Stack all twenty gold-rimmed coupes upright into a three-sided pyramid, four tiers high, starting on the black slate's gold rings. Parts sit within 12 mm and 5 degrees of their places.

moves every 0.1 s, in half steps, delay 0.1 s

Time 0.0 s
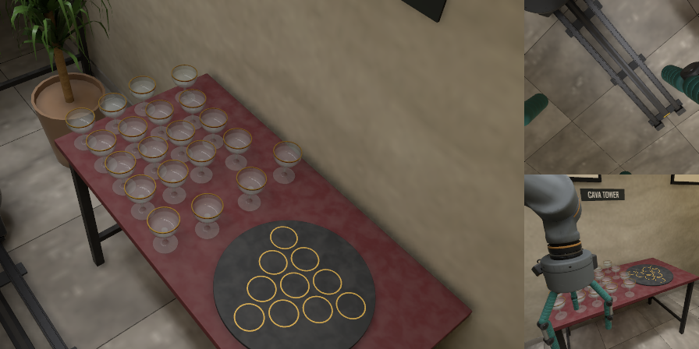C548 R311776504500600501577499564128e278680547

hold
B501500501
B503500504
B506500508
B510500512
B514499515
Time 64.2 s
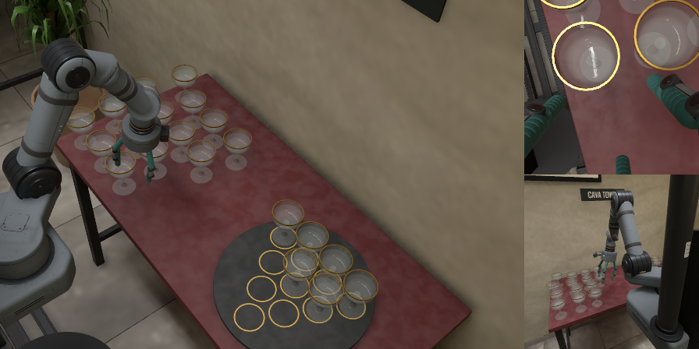C548 R431812536484597520538487591099e410697497

R451502532
R473502519
R488500508
hold
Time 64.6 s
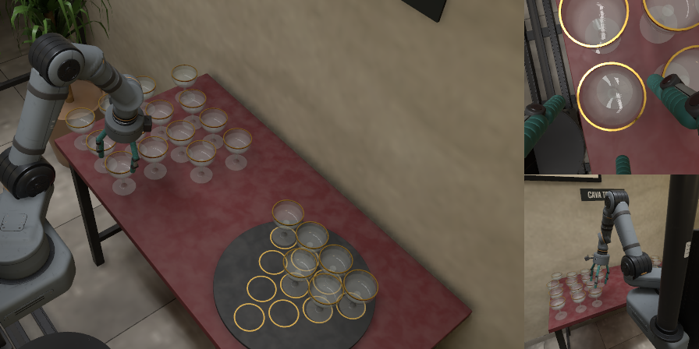C548 R422813541483597520536487592099e407697500

R500500500500500500500
hold
hold
R498524504500500500504
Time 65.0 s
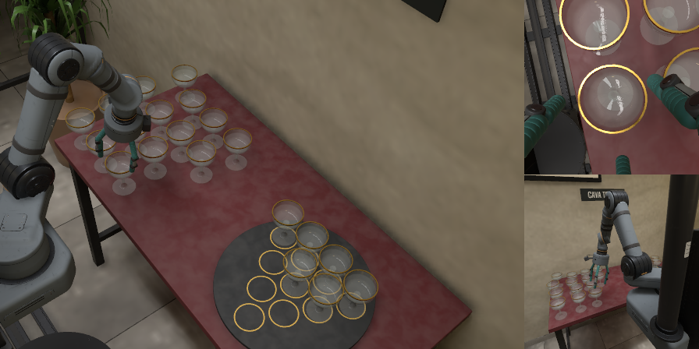C548 R422813542483597520537487592099e406697500

R494546508
R492552510
R494544510
R496532506
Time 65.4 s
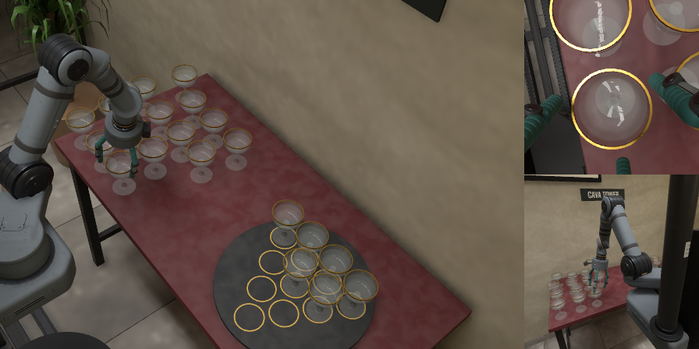C548 R420823544483597520537488592103e410702506

R496522504
hold
hold
hold
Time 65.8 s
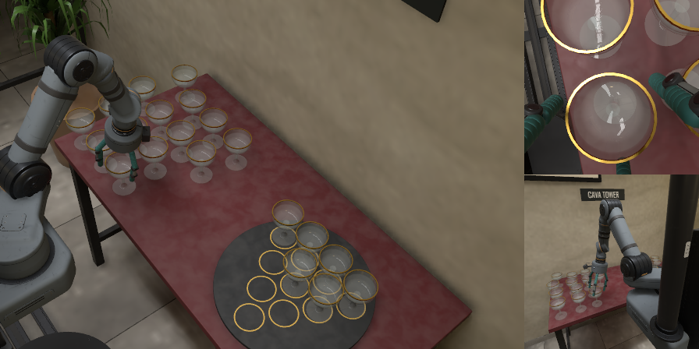C548 R420825545483597520537487592103e411704508

hold
R500502500500500500475
hold
R500500500
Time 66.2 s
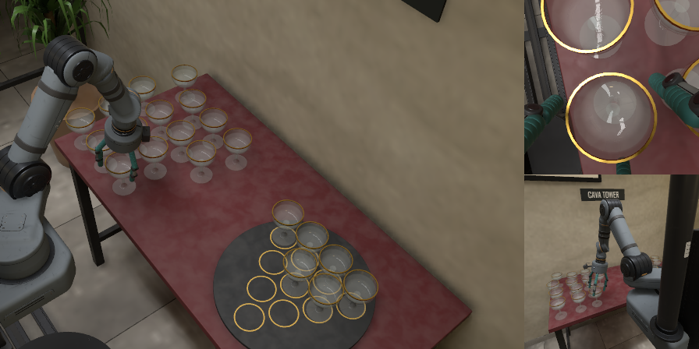C548 R420826544483597520537487592098e411704508

hold
hold
hold
hold
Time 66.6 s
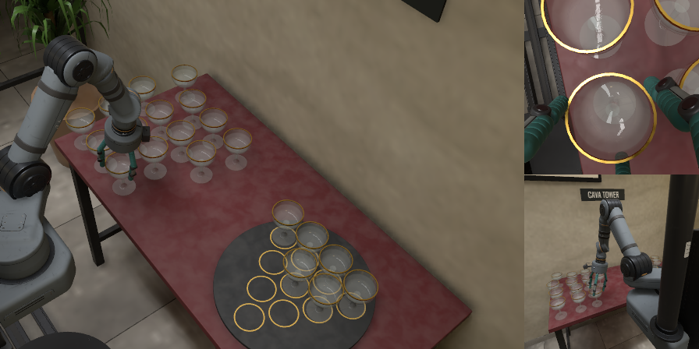C548 R420825544483597520537487592091e411704508

hold
R500496500
R500476500
R504454496
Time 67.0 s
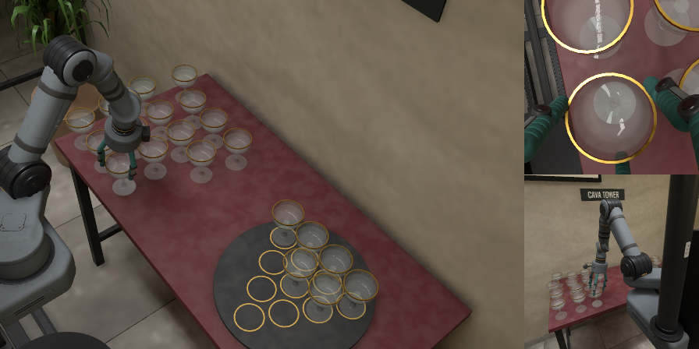C548 R420824545484597520537487592090e410703507

R523444479
R545444458500502500500
R566460442500510502500
R578478431500520502500
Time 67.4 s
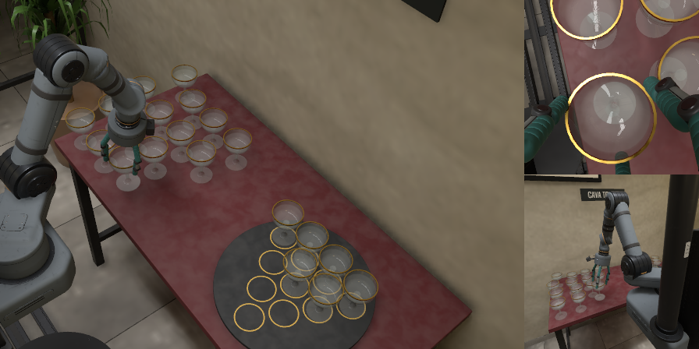C548 R428813537485597521539487591090e410697497

R581492429500528502500
R581498429498534500500
R581500427498536498500
R579500427498536498500
